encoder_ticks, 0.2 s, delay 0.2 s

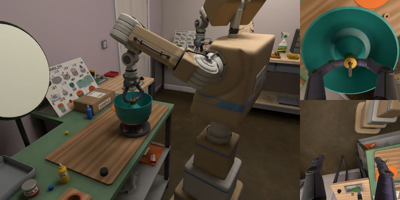R joints -23 137 37 121 -68 37 64, 317 -351 1156, 0 0 -100, 0 100 0, 126, tips 0 -74 146, 0 74 147. L joints 120 20 -126 99 -61 23 -119, 409 212 1036, 0 0 -100, -27 -96 0, 24, tips 0 21 130, 0 -19 130. Torso joints 579. Base. Camera -223 863 1495, 56 -70 -45, -79 -62 -1
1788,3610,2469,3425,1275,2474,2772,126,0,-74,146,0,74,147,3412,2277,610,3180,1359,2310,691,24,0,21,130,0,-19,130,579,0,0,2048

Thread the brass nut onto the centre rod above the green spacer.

1788,3610,2470,3425,1275,2475,2772,126,0,-74,146,0,74,147,3445,2258,550,3191,1423,2328,226,9,0,16,127,0,-10,126,579,0,0,2048
